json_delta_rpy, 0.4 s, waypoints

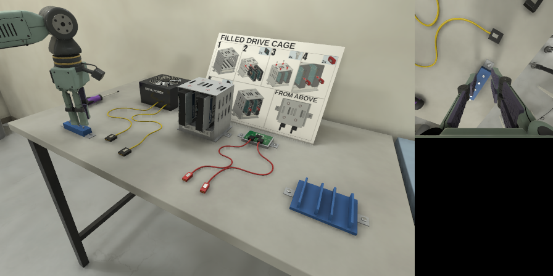R 625 238 61, 0 0 -100, -92 -40 0, 30. Base. Camera 202 -330 368, 80 32 -51, 40 -92 4

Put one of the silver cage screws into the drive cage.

{"arm": {"position": {"x": 1.5, "y": 0.0, "z": -27.1}, "rotation": {"roll": 0.0, "pitch": 0.0, "yaw": 0.7}, "grip": 0.10}, "base": {"forward": -0.1, "left": 0.1, "turn_left": 0.0}}
